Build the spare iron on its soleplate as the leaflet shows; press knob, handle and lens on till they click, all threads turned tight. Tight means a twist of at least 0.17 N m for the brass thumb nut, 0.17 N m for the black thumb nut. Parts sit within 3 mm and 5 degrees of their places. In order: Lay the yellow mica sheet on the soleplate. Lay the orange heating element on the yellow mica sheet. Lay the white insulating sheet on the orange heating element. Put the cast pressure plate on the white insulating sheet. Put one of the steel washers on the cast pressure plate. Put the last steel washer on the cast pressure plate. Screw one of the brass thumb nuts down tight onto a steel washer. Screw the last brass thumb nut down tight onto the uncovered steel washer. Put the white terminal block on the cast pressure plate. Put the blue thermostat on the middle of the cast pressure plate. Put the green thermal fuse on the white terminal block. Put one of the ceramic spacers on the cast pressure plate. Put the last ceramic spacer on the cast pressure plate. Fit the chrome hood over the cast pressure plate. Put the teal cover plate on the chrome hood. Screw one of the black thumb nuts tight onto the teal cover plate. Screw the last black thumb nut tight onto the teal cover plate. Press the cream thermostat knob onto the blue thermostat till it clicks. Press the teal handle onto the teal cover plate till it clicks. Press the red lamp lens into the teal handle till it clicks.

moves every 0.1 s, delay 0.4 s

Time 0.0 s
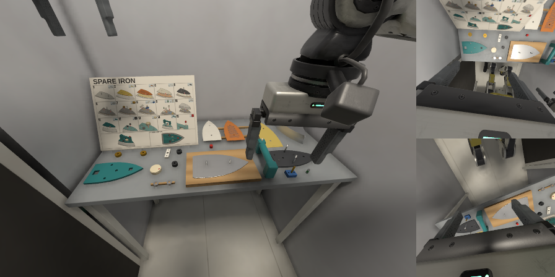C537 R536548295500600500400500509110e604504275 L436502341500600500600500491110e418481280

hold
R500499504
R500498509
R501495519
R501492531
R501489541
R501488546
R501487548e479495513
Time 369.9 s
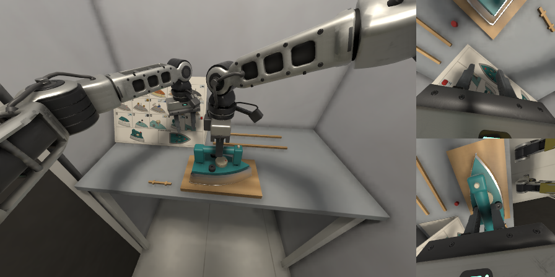C537 R510576328500600500490500401024e565495289 L479579365500600500407500463049e435528308

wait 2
R500496500
R500490500
R500486500
R500486500
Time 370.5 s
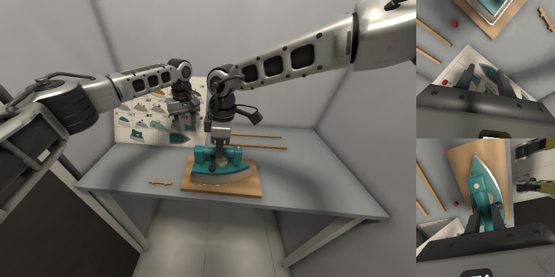C537 R510577328500600500490500401024e565496289 L479579365500600500407500463049e435528308

R500491500
hold
hold
hold
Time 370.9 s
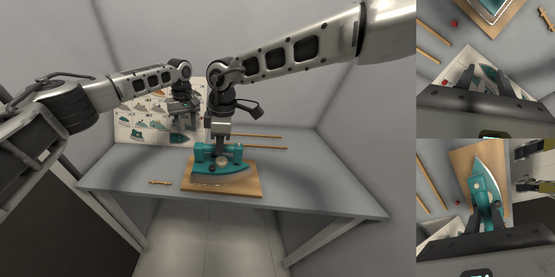C537 R510573328500600500490500401024e565495288 L479579365500600500407500463049e435528308

hold
R500504500
R500509500500501500500
R500511500
R500510500
R501508500
R500506500
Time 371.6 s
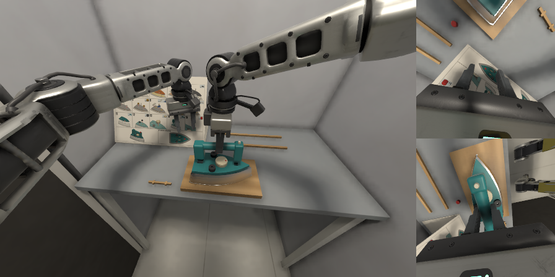C537 R510572328500600500490500401024e565494288 L479579365500600500407500463049e435528308

R500503500
hold
hold
hold
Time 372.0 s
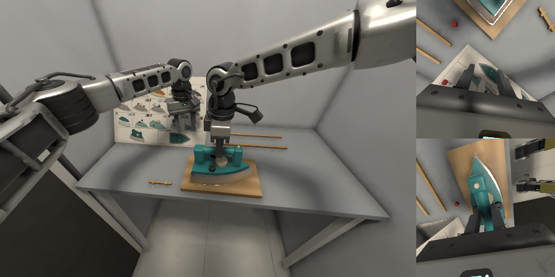C537 R510576328500600500489500401024e565496289 L479579365500600500407500463049e435528308

hold
R500496500
R500490500
R499486500
R499486500
R500491501
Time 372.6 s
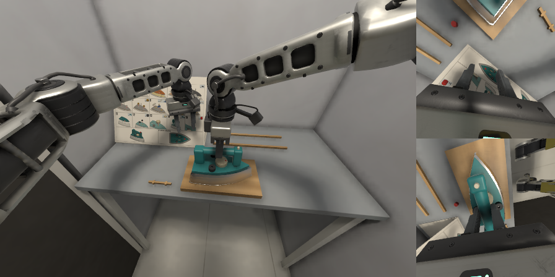C537 R510577328500600500489500401024e565496289 L479579365500600500407500463049e435528308

hold
hold
hold
hold
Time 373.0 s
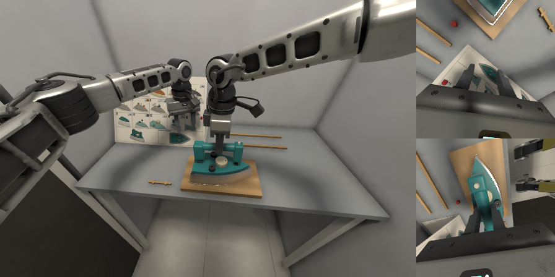C537 R510571328500600500489500401024e565494288 L479579365500600500407500463049e435528308

R500503499500500501500
R501507499
R501509500500500501500
R500509500
R500508500
R500506500
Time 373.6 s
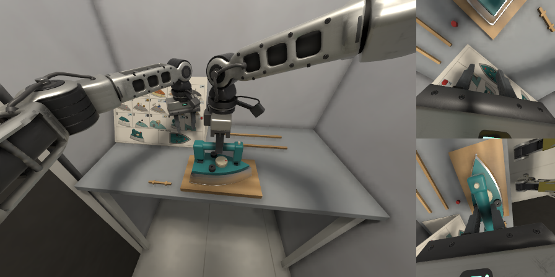C537 R510572328500600500489500401024e565494288 L479579365500600500407500463049e435528308

hold
hold
hold
hold
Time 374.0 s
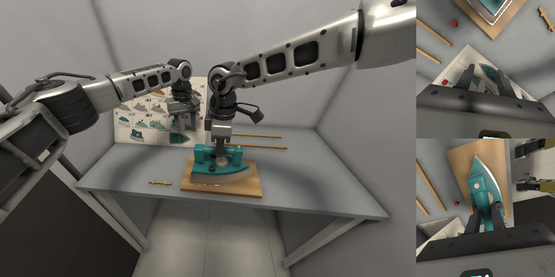C537 R510576328499600500489500401024e566495288 L479579365500600500407500463049e435528308

hold
R500502500
R500504500
R500506500
R500507500
R500509500
R500512500
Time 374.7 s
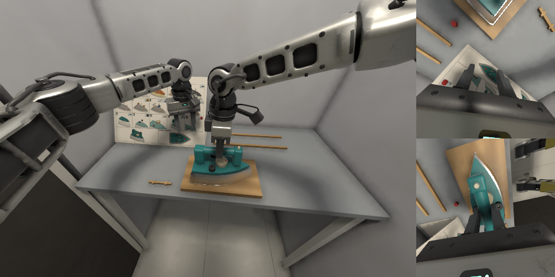C537 R510577328499600500489500401024e566496289 L479579365500600500407500463049e435528308

R500514500
R500515500
R500517500
R500519500
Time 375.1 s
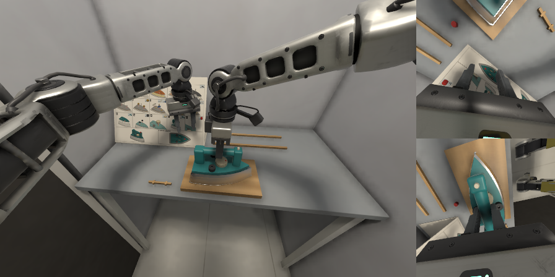C537 R510577328499600500489500401024e566496289 L479579365500600500407500463049e435528308

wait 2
R500515500
R500510500
R500506500
R500502500
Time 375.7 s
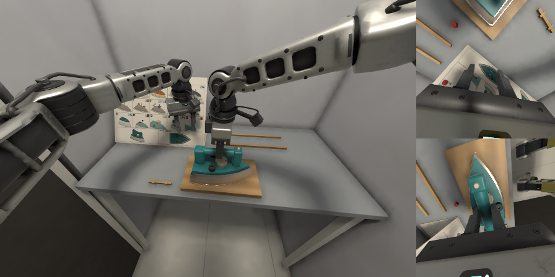C537 R510577329499600501489501401024e566496290 L479579365500600500407500463049e435528309

R500501500
hold
hold
R499501500499500500516 L500500500500500500484
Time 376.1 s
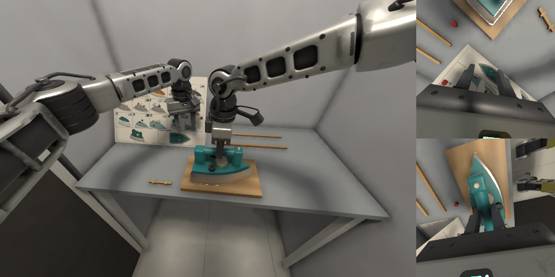C537 R510577328499600501489501401024e566496289 L479579365500600500407500463049e435528308

hold
hold
hold
R500497500
R500491500
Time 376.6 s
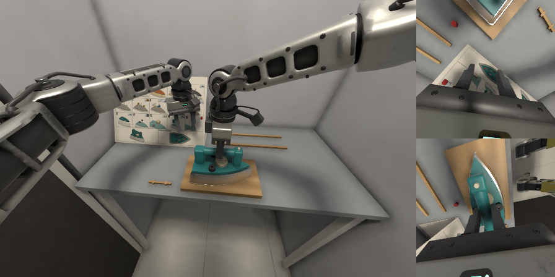C537 R510577328499600501489501401026e566496289 L479579365500600500407500463044e435528308

R502482501500499500500 L503502500
R506474501500496500500 L508504498500499500500
R513472502500489500500 L518508496e510500501
R522477503500481500500 L529512493500499500500
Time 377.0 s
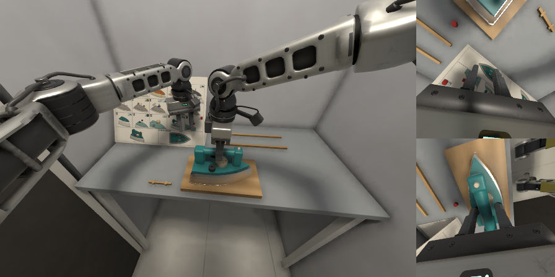C537 R510577328499600500489500401040e566496289 L479579365500600500407500463033e435528308

R531482505500473500500 L538515491500498500500
R537485506500468499500 L543519489500498500500
R540484506500465499500 L541517490500498500500
R541484506500464500500 L535515492
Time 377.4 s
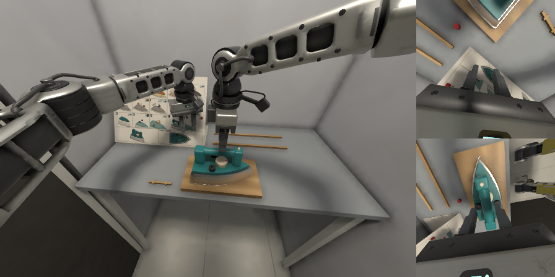C537 R513567328499600500497500400040e569493286 L483581364500600500408500462033e437529308

R542484506500463500500 L528513494500499500500
R542484506500463500500 L523513494500499500500
R542483506501463499500 L516513496
R542483506501463499500e520503488 L509513498
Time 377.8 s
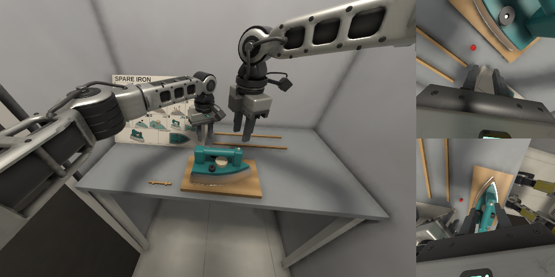C537 R528560331499600499540500409040e581494283 L500588360500600500409500459033e449532309

R539484506500465500500 L504510499e503502499
R534487506500469500500 L501505500
R529490504500474499500
R524492503500478499500
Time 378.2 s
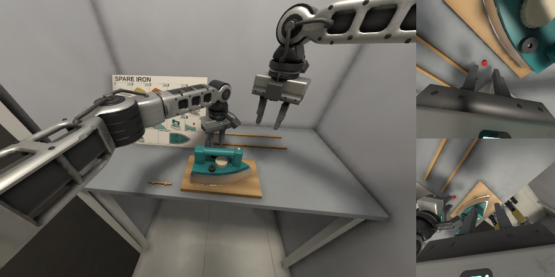C537 R546553333500600500582500443040e593497279 L510593357500600500409500458033e457536308

R519496503500482500500
R514501503500487500500
R508503502500492500500
R503502500
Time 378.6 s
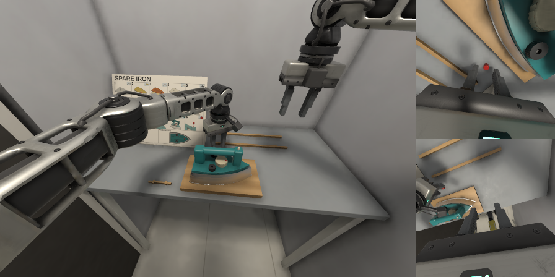C537 R561546336500600500599500485040e599498275 L511595357500600500409500458033e459536308

hold
R500500500
hold
hold
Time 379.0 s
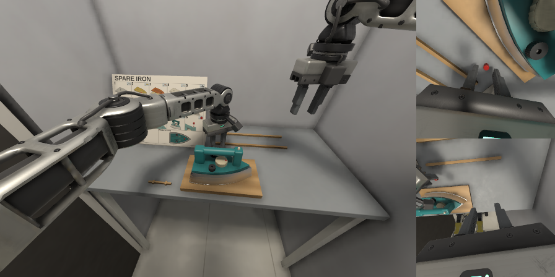C537 R567546337500600499600500506040e602500274 L511595357500600500409500458033e459536308

hold
L499503500
L499508501
L498514501
L498516501
L498514501
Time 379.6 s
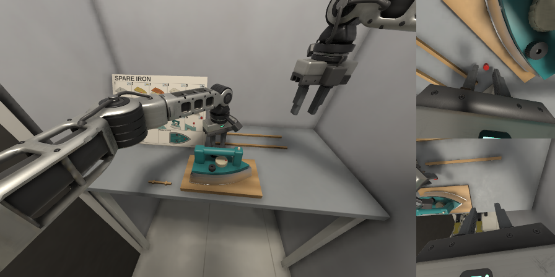C537 R568546337500600500600500506040e602500274 L511596357500600500409500458033e459536308

L500509501
L501504500
hold
hold
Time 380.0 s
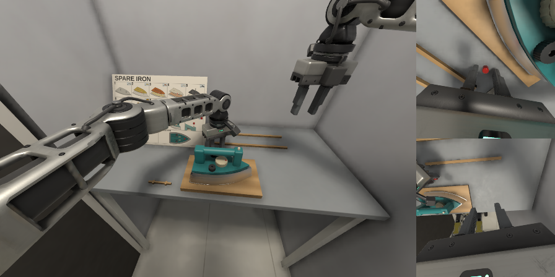C537 R568546337500600500600500506040e602500274 L510601357500600500409500458033e459538308

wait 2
L500500500500499499477
hold
L500500500500500500500
L500500500
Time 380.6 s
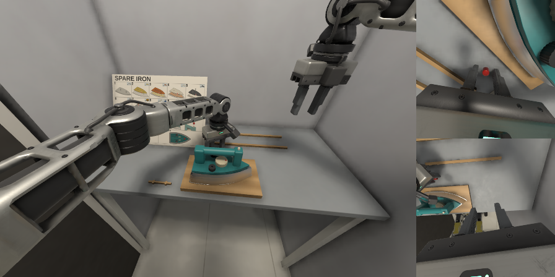C537 R568546337500600500600500506040e602500274 L510603358500600500409500458033e459540308

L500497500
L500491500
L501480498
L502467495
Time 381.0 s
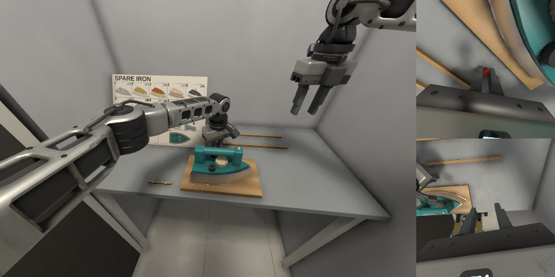C537 R568546337500600500600500506040e602500274 L511603358500600500409500458014e459540308

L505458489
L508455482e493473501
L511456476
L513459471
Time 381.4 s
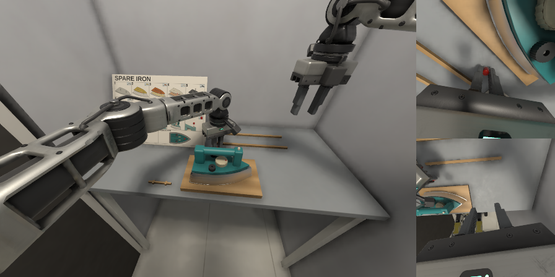C537 R568546336500600499600500506040e602500274 L511597357500600500409500458014e458538308

L515463467
L516466465
L515471467500500500500
L512478474
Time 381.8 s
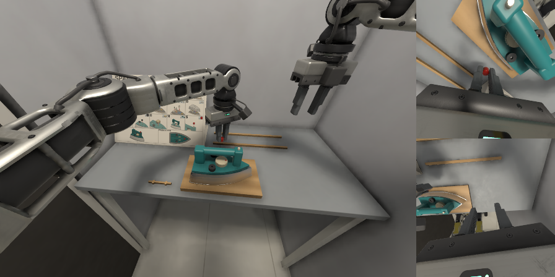C537 R568546337500600499600500506040e602500274 L515578348500600500409500458014e455527309

L510483479
L509487482e503488497
L507493485e503492498
L505502491
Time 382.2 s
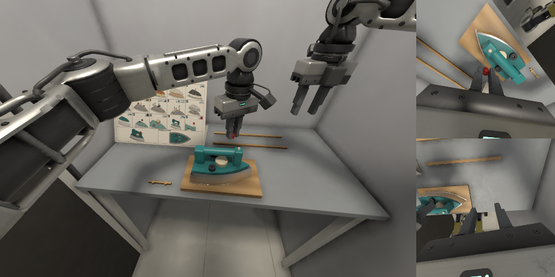C537 R568546337500600499600500506040e602500274 L521564334500600501409501458014e454520308

L502506495
L501504498
hold
hold
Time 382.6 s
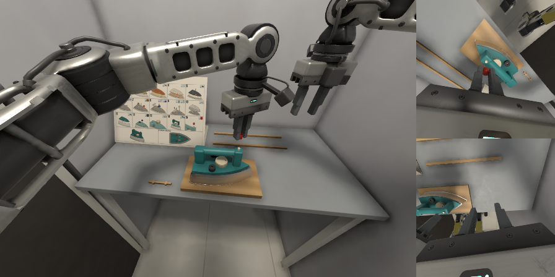C537 R567546337500600500600500506040e602500274 L524560327500600501409501458014e456516307

hold
hold
hold
hold
hold
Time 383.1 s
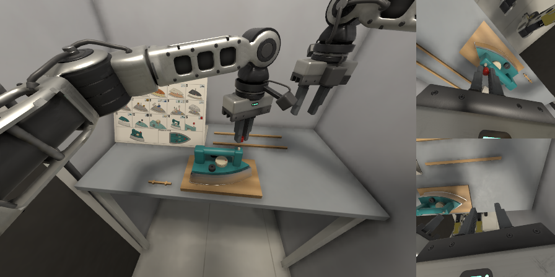C537 R568546337500600500600500506040e602500274 L525561326500600500409500458014e456517307

hold
L500500501
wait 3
L499506500
L499512501
L499515501
L500515500
L500512500
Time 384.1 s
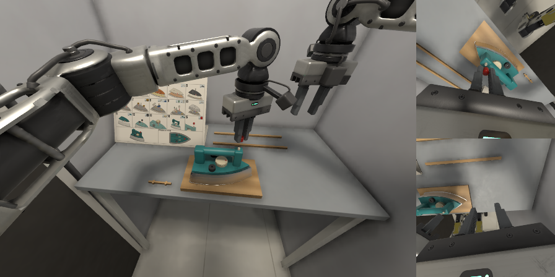C537 R568546337500600500600500506040e602500274 L525561327500600500409500458014e456517307

L500508500
L500504500
hold
hold
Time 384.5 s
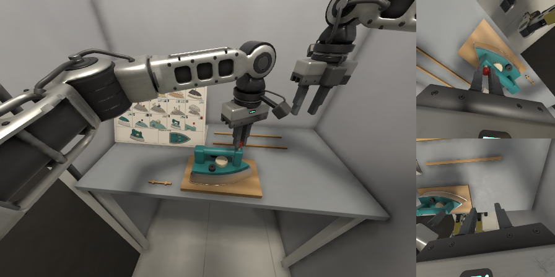C537 R568546337500600500600500506040e602500274 L524567327500600500409500458014e455520307

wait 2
L500503501500500500490
L500505501
L500506501
L500507501
